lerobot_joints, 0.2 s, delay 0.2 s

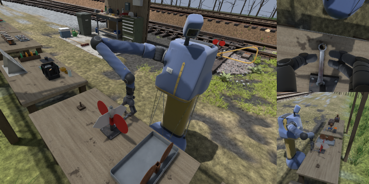R joints 104 40 -124 138 -65 -18 86, 525 -188 41, 13 2 -99, -10 100 0, 30, tips 0 -27 158, 15 25 160, -15 25 160. Torso joints 625. Base. Camera 1203 503 945, -63 -54 -56, -68 73 6
{"j1.pos": 104.2, "j2.pos": 40.5, "j3.pos": -123.7, "j4.pos": 137.6, "j5.pos": -64.7, "j6.pos": -17.5, "j7.pos": 85.9, "grip.pos": 19, "thumb_x.pos": 0.0, "thumb_y.pos": -26.8, "thumb_z.pos": 158.3, "index_x.pos": 15.2, "index_y.pos": 25.3, "index_z.pos": 159.9, "middle_x.pos": -15.2, "middle_y.pos": 25.4, "middle_z.pos": 160.1, "t1.pos": 624.5, "forward.pos": 0.0, "left.pos": 0.0, "turn_left.pos": 0.0}

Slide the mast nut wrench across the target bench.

{"j1.pos": 101.6, "j2.pos": 40.0, "j3.pos": -124.2, "j4.pos": 134.4, "j5.pos": -63.9, "j6.pos": -19.1, "j7.pos": 83.7, "grip.pos": 20, "thumb_x.pos": 0.0, "thumb_y.pos": -26.7, "thumb_z.pos": 158.4, "index_x.pos": 15.2, "index_y.pos": 25.3, "index_z.pos": 160.0, "middle_x.pos": -15.2, "middle_y.pos": 24.8, "middle_z.pos": 160.3, "t1.pos": 624.5, "forward.pos": -0.1, "left.pos": -0.1, "turn_left.pos": 0.0}
